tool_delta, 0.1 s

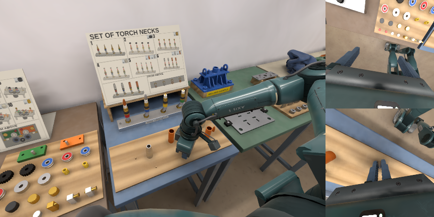R 88 490 302, 0 100 0, -46 0 -89, 11. L -448 247 28, 0 100 0, 91 0 41, 110. Base. Head -24 41. Camera 1314, 0 65 76, 100 0 0

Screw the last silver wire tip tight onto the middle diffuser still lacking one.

R500500493500500500489 L500500500 B500500500
